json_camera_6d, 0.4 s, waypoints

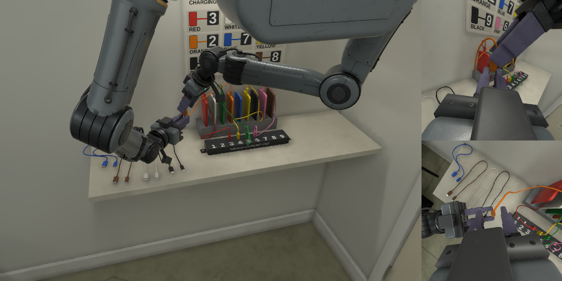R -84 -118 1087, -45 58 69, 50 -48 72, 40. L -94 -75 1108, 49 -49 72, 87 28 -41, 15. Base. Camera 1514, 1 -83 -56
{"right": {"position": [-0.084, -0.118, 1.087], "rotation": [-0.743, -0.665, 0.076, 0.500, -0.475, 0.724], "gripper": 0.040}, "left": {"position": [-0.094, -0.075, 1.108], "rotation": [-0.003, -0.828, -0.561, 0.870, 0.275, -0.410], "gripper": 0.015}, "base": [0.000, 0.000, 0.000]}

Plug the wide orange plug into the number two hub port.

{"right": {"position": [-0.089, -0.112, 1.094], "rotation": [-0.742, -0.666, 0.076, 0.500, -0.475, 0.724], "gripper": 0.040}, "left": {"position": [-0.095, -0.075, 1.108], "rotation": [-0.002, -0.828, -0.561, 0.869, 0.276, -0.410], "gripper": 0.000}, "base": [0.000, 0.000, 0.000]}
